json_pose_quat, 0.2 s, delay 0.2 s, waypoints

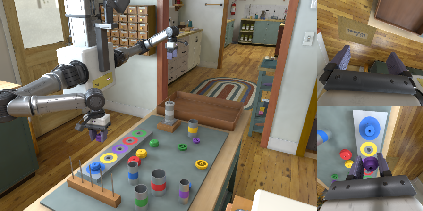R 333 -427 982, 0 -1 -100, -100 -10 0, 37. L 345 517 1135, 0 0 -100, 0 -100 0, 94. Base. Camera 878 -1160 1513, -32 86 -40, 93 36 0
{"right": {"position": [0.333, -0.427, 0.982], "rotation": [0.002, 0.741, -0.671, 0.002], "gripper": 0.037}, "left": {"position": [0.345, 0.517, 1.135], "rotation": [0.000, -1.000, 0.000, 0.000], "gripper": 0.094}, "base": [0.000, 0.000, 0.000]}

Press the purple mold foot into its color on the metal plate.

{"right": {"position": [0.350, -0.342, 0.927], "rotation": [-0.001, 0.741, -0.671, 0.002], "gripper": 0.026}}
